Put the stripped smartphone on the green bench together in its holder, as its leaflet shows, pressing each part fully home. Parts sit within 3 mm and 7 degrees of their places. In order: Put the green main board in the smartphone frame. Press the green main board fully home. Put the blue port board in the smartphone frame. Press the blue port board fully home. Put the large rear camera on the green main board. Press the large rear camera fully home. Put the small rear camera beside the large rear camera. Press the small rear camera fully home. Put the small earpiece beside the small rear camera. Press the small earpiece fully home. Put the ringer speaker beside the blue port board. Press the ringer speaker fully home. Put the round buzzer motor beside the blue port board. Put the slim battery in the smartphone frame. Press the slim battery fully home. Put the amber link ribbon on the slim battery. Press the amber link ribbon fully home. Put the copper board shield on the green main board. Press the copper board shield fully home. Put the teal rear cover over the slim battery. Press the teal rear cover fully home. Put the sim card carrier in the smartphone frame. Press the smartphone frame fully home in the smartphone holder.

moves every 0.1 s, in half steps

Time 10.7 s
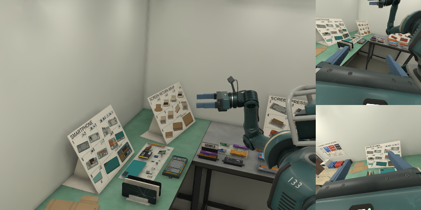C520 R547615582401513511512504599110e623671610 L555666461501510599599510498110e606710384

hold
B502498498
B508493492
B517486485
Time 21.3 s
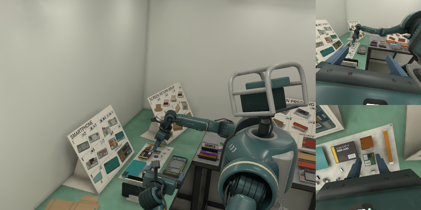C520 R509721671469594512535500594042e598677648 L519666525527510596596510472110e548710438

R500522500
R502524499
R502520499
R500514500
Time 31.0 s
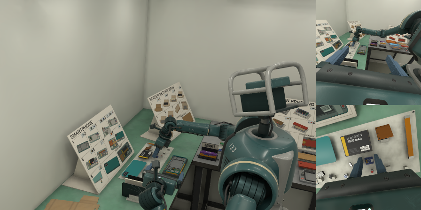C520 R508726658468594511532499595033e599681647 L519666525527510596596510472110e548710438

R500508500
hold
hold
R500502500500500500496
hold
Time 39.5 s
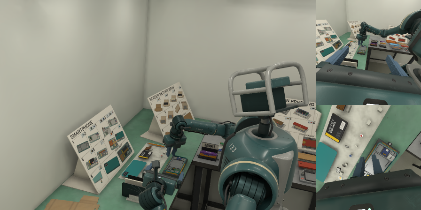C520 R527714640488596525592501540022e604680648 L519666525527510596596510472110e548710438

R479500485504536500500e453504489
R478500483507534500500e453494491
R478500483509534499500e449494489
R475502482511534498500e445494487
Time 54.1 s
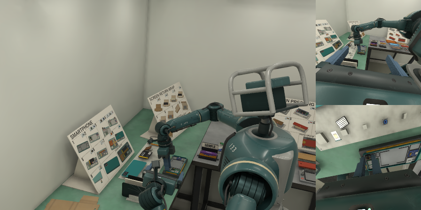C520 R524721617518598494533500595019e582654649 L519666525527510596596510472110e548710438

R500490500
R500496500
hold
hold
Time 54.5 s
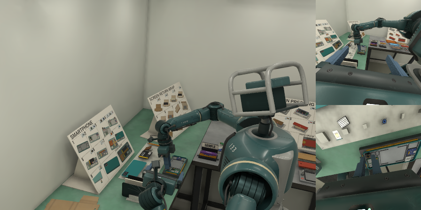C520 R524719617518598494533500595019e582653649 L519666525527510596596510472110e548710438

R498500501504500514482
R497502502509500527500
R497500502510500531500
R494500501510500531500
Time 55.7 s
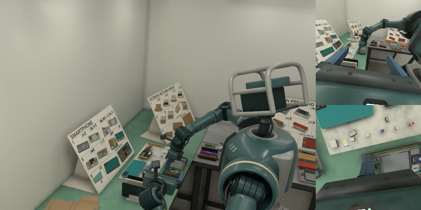C520 R522721618471595510533500595000e597654655 L519666525527510596596510472110e548710438

R498520501
R498524501
R497526502
R497528502
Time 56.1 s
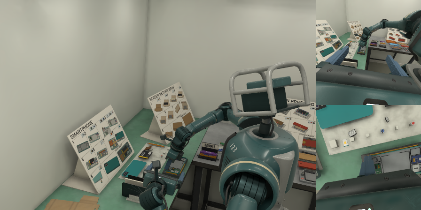C520 R522721618470595511533500595000e597654655 L519666525527510596595510472110e549710438

hold
hold
R498504501
R497484507499500498519e501486502
R478468532499498503500
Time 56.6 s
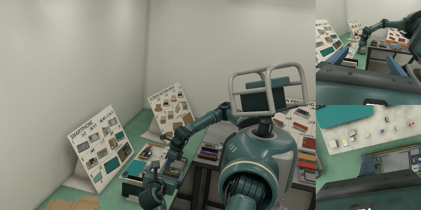C520 R521720618471595510533500595003e597654655 L519666525527510596596510472110e548710438

R458464558500496504500
R449484573501496502500
R448504572501496502500
R461518552
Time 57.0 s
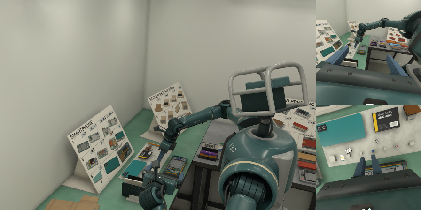C520 R512716633469595510530500595019e597652655 L519666525527510596596510472110e548710438

R479526531501498502500
R492520514
R498510504
R500504500500500500500
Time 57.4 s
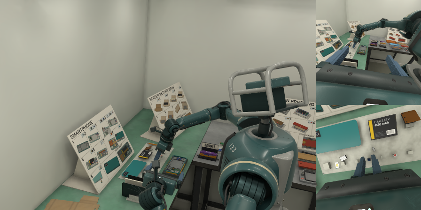C520 R509720637469594510529500596019e596653654 L519666525527510596596510472110e548710438

hold
hold
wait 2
R499508498
R499516498
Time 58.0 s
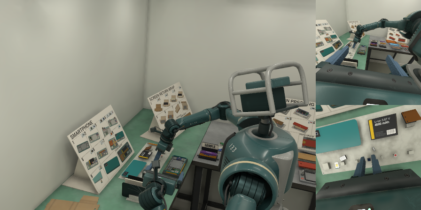C520 R509721637469594509529500596019e595654654 L519666525527510596596510472110e548710438

R500518500
R500514500
R500510500
R500506500
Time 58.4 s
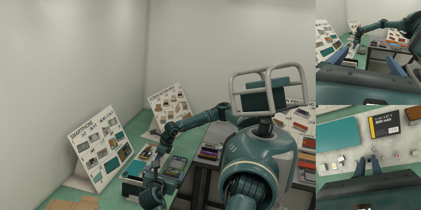C520 R509724637469595509529500596019e595655654 L519666525527510596596510472110e548710438

hold
hold
R500500500500500500496
hold
hold
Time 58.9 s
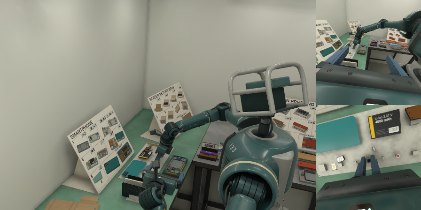C520 R509724637469595510529500596015e595655654 L519666525527510596596510472110e548710438

R500500500500500500496
hold
R500500500500500500497
hold
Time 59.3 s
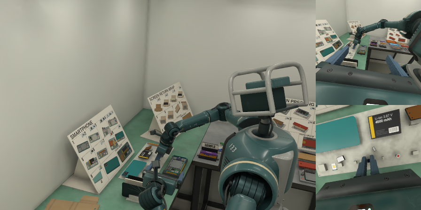C520 R509724637469595510529500596011e595655654 L519666525527510596596510472110e548710438

hold
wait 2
R502480499
R507462493
R527456474
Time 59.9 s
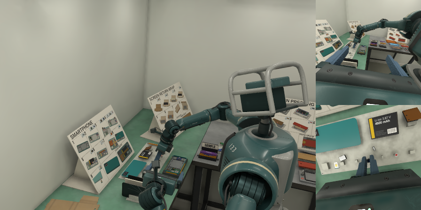C520 R510720636469594509529500596010e596654654 L519666525527510596596510472110e548710438

R546464456500504500500
R554478446e525486506
R556496445500504500500
R544510457
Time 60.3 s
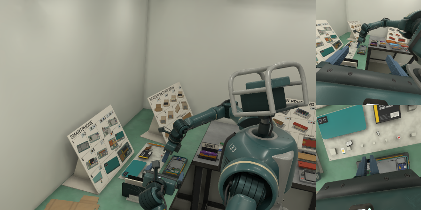C520 R520715625468594511531500595010e601651656 L519666525527510596596510472110e548710438

R528516473499502498500
R513514487
R504508495
hold
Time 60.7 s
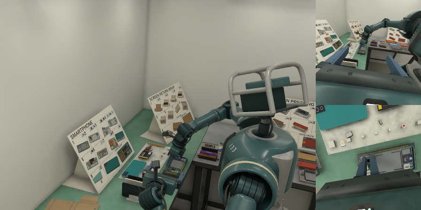C520 R524718621469595511532500595010e602652656 L519666525527510596596510472110e548710438

R500502500
hold
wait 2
R500506500
R500510500
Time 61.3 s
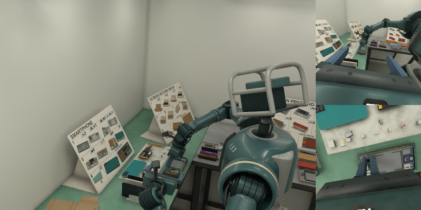C520 R524719621469595510532500595010e602652656 L519666525527510596596510472110e548710438

R500512500
R500510500
R500508500
hold
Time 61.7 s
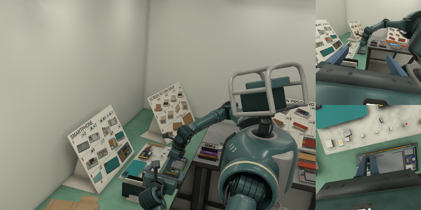C520 R524721621469595510532500595010e602653656 L519666525527510596596510472110e548710438

hold
R500500500500502500505
hold
hold
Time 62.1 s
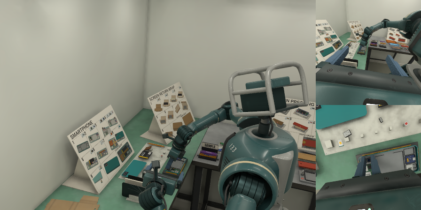C520 R524721622469595511533500594015e602653655 L519666525527510596596510472110e548710438

hold
hold
R500494500
R500486500
hold
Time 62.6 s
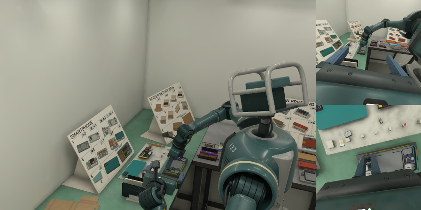C520 R524720621469595511533500594015e602653656 L519666525527510596596510472110e548710438

R500496500
hold
hold
R498502504
R494502506499500498485
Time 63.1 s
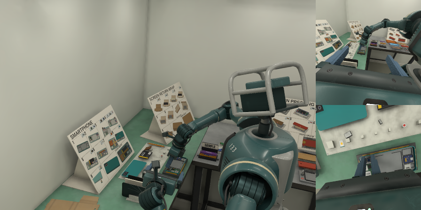C520 R524719622470595511533500594015e602653656 L519666525527510596596510472110e548710438

hold
R498500501
hold
R500502500
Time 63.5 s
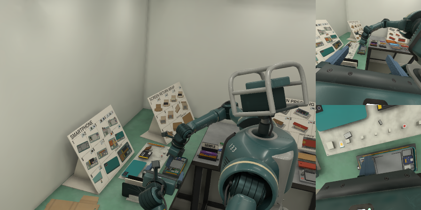C520 R523719622470595510533500594000e602653656 L519666525527510596596510472110e548710438

R500506500
R500512500
R500516500
R498518501
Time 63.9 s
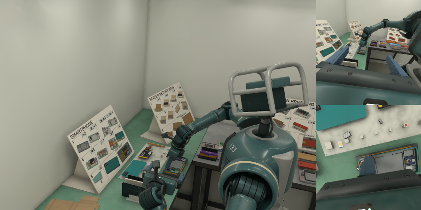C520 R523721622470595510533500594000e601653655 L519666525527510596596510472110e548710438

R498522501
R498528501
R497530502
hold
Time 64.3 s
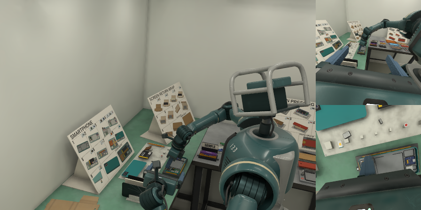C520 R523721622469595511533500594000e601654655 L519666525527510596595510472110e548710438

R497532502
hold
hold
R498510501
